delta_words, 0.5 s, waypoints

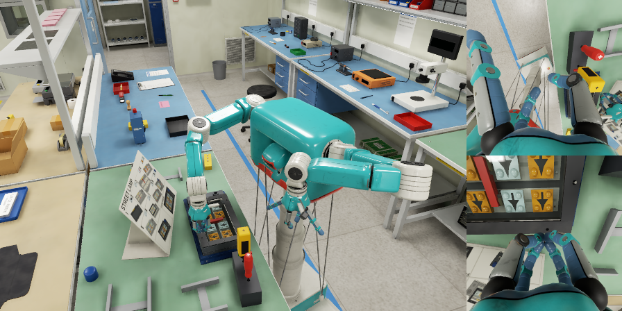R -151 958 994, 0 100 1, -49 1 -87, 4, tips 0 -7 123, 8 0 123, 0 10 123, -9 0 123. L 175 761 810, 1 100 1, -63 1 -78, 22, tips 0 18 123, 95 0 110, 0 -18 124, -96 0 108. Base. Camera 1071, -1 53 85, 100 3 0

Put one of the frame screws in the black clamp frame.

R left 1 down 6 near 7 tipnear 1 ccw 1 close 4t500507496i490502495m498485491r514502492 L away 1 open 1t500499500i502500498m500500500r501500500 B500500500
